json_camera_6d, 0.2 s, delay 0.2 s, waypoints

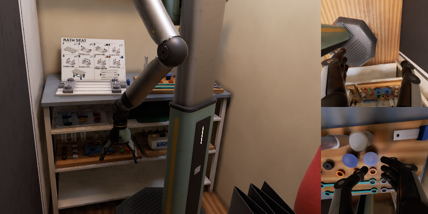R 146 -294 1852, -6 93 35, 97 -3 24, 29, tips 0 -24 144, 23 23 146, 0 23 146, -23 23 146. L -181 221 1169, -8 94 33, -99 -3 -15, 126, tips 0 76 145, 23 -74 147, 0 -74 147, -23 -74 147. Base. Camera 1301, 6 -93 -35
{"right": {"position": [0.146, -0.294, 1.852], "rotation": [-0.233, -0.354, 0.906, 0.971, -0.031, 0.238], "gripper": 0.029, "thumb": [0.000, -0.024, 0.144], "index": [0.023, 0.023, 0.146], "middle": [0.000, 0.023, 0.146], "ring": [-0.023, 0.023, 0.146]}, "left": {"position": [-0.181, 0.221, 1.169], "rotation": [0.131, 0.341, -0.931, -0.988, -0.028, -0.150], "gripper": 0.126, "thumb": [0.000, 0.076, 0.145], "index": [0.023, -0.074, 0.147], "middle": [0.000, -0.074, 0.147], "ring": [-0.023, -0.074, 0.147]}, "base": [0.000, 0.000, 0.000]}

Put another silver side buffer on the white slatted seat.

{"right": {"position": [0.222, -0.307, 1.907], "rotation": [-0.233, -0.357, 0.905, 0.971, -0.029, 0.238], "gripper": 0.030, "thumb": [0.000, -0.024, 0.144], "index": [0.023, 0.023, 0.146], "middle": [0.000, 0.023, 0.146], "ring": [-0.023, 0.023, 0.146]}, "left": {"position": [-0.182, 0.222, 1.169], "rotation": [0.129, 0.341, -0.931, -0.989, -0.026, -0.147], "gripper": 0.126, "thumb": [0.000, 0.076, 0.145], "index": [0.023, -0.074, 0.147], "middle": [0.000, -0.074, 0.147], "ring": [-0.023, -0.074, 0.147]}, "base": [0.000, 0.001, 0.000]}
